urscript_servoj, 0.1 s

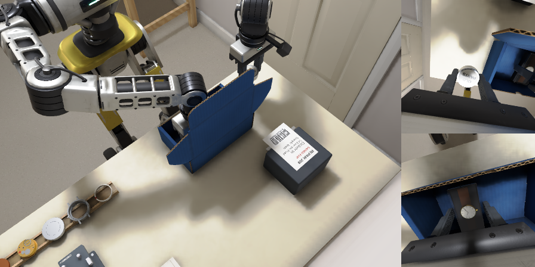R joints 99 8 -108 73 -77 77 -117, 494 -3 886, 0 0 -100, 1 100 0, 67. L joints 85 42 -71 94 -93 106 -129, 472 203 972, 0 0 -100, 0 -100 0, 45. Torso joints 365. Camera 887 -253 1682, -43 28 -86, 63 77 -6
servoj([1.7196, 0.1321, -1.8855, 1.2682, -1.3365, 1.3402, -2.0461]) # right
rq_move(101) # right
servoj([1.4813, 0.7331, -1.2401, 1.6459, -1.6150, 1.8472, -2.2467]) # left
rq_move(150) # left
set_torso([0.365])

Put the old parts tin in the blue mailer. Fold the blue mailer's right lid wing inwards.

servoj([1.7595, 0.1428, -1.8599, 1.2841, -1.3134, 1.3803, -2.0420]) # right
rq_move(172) # left
